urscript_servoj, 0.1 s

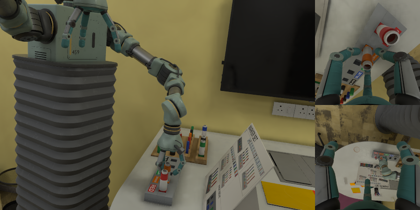R joints 113 52 -80 119 -114 135 112, 377 -244 516, 0 0 -100, 0 100 0, 142, tips 0 -82 147, 71 41 147, -71 41 147. L joints 65 10 -94 68 -137 89 -62, 523 32 81, -1 1 -100, -13 -99 -1, 42, tips 0 29 147, 24 -14 147, -27 -15 146. Torso joints 486. Base. Camera 957 -818 534, -50 84 -21, 85 52 9
servoj([1.9708, 0.9020, -1.3976, 2.0819, -1.9853, 2.3622, 1.9582]) # right
rq_move(0) # right
set_thumb([0.000, -0.082, 0.147]) # right
set_index([0.071, 0.041, 0.147]) # right
set_middle([-0.071, 0.041, 0.147]) # right
servoj([1.1370, 0.1731, -1.6331, 1.1846, -2.3828, 1.5518, -1.0844]) # left
rq_move(179) # left
set_thumb([0.000, 0.029, 0.147]) # left
set_index([0.024, -0.014, 0.147]) # left
set_middle([-0.027, -0.015, 0.146]) # left
set_torso([0.486])
set_base([0.000, 0.000, 0.0000])

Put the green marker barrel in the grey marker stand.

rq_move(172) # left
set_thumb([0.000, 0.031, 0.147]) # left
set_index([0.027, -0.015, 0.147]) # left
set_middle([-0.026, -0.015, 0.146]) # left
